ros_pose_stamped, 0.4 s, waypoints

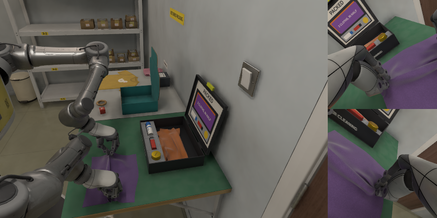R 495 -234 19, 8 0 -100, 100 -5 8, 0, tips 17 40 135, 26 52 135, 7 55 135, -11 45 63. L 501 -54 61, 8 0 -100, -100 3 -8, 0, tips 16 -38 133, 26 -50 134, 8 -49 134, -11 -47 60. Base. Camera 563 -743 701, 20 82 -53, 97 -22 2
right_pose: {position: {x: 0.4945, y: -0.2337, z: 0.0188}, orientation: {x: 0.725, y: 0.688, z: 0.027, w: 0.027}}
right_gripper: {position: 0.0000}
right_thumb: {thumb_x: 0.0167, thumb_y: 0.0397, thumb_z: 0.1352}
right_index: {index_x: 0.0265, index_y: 0.0520, index_z: 0.1351}
right_middle: {middle_x: 0.0075, middle_y: 0.0546, middle_z: 0.1353}
right_ring: {ring_x: -0.0107, ring_y: 0.0445, ring_z: 0.0626}
left_pose: {position: {x: 0.5010, y: -0.0544, z: 0.0614}, orientation: {x: -0.694, y: 0.719, z: -0.029, w: 0.027}}
left_gripper: {position: 0.0000}
left_thumb: {thumb_x: 0.0165, thumb_y: -0.0376, thumb_z: 0.1334}
left_index: {index_x: 0.0258, index_y: -0.0495, index_z: 0.1340}
left_middle: {middle_x: 0.0077, middle_y: -0.0490, middle_z: 0.1344}
left_ring: {ring_x: -0.0109, ring_y: -0.0469, ring_z: 0.0601}
base: {forward: 0.0000, left: 0.0000, turn_left: 0.000}

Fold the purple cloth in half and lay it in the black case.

right_pose: {position: {x: 0.4945, y: -0.2337, z: 0.0468}, orientation: {x: 0.725, y: 0.688, z: 0.027, w: 0.027}}
right_thumb: {thumb_x: 0.0192, thumb_y: 0.0652, thumb_z: 0.1253}
right_index: {index_x: 0.0227, index_y: 0.0423, index_z: 0.1312}
right_middle: {middle_x: 0.0059, middle_y: 0.0444, middle_z: 0.1300}
right_ring: {ring_x: -0.0107, ring_y: 0.0469, ring_z: 0.0604}
left_pose: {position: {x: 0.5005, y: -0.0542, z: 0.0613}, orientation: {x: -0.694, y: 0.719, z: -0.029, w: 0.027}}
left_thumb: {thumb_x: 0.0184, thumb_y: -0.0562, thumb_z: 0.1273}
left_index: {index_x: 0.0223, index_y: -0.0410, index_z: 0.1304}
left_middle: {middle_x: 0.0056, middle_y: -0.0411, middle_z: 0.1300}
left_ring: {ring_x: -0.0108, ring_y: -0.0470, ring_z: 0.0601}
